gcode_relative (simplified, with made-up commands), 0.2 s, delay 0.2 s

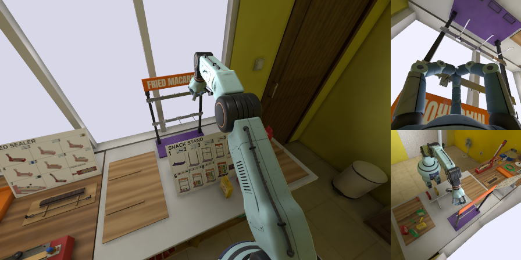R 768 -89 1171, 44 -1 -90, 3 100 0, 1, tips 0 -10 131, 6 5 131, -6 5 131. Base. Camera 47 180 1578, 70 -26 -66, -35 -94 0

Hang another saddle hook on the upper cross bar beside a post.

G91 G1 X-1.4 Y-0.4 Z1.3 A0.1 B1.1 C0.1 S0.4
